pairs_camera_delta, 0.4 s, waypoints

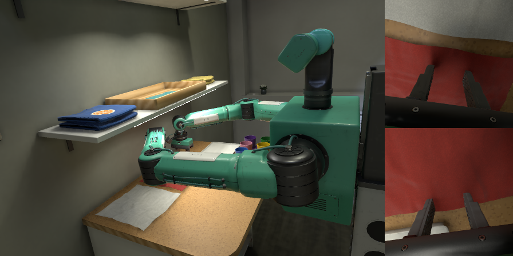R -45 171 1374, 10 95 29, -86 -6 50, 45. L -141 230 1219, 10 95 29, -86 -6 50, 45. Base. Camera 601, -10 -95 -30

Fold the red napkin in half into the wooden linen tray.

R: position x=+3 y=+21 z=+7 rotation rx=+0.3 ry=-1.2 rz=-0.3 | L: position x=+7 y=+21 z=+6 rotation rx=+0.1 ry=-1.6 rz=-0.8 | base forward=+0 left=+0 turn_left=+0.0
